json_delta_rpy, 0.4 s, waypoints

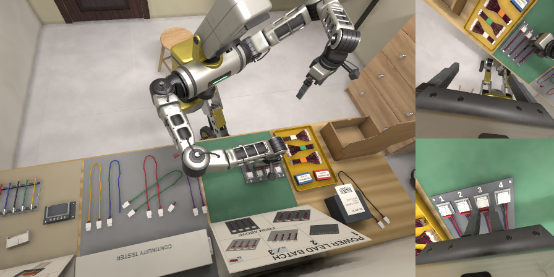R 454 -18 34, 0 1 -100, -42 -91 0, 21. L 367 226 305, 0 0 -100, 0 -100 0, 110. Base. Camera 543 -455 914, -33 34 -88, 61 79 8

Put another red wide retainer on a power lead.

{"right": {"position": {"x": 12.9, "y": -6.2, "z": -1.0}, "rotation": {"roll": -0.5, "pitch": -0.6, "yaw": 0.0}, "grip": 0.00}, "left": {"position": {"x": 0.0, "y": -0.1, "z": 0.0}}, "base": {"forward": -0.2, "left": 0.0, "turn_left": 0.0}}
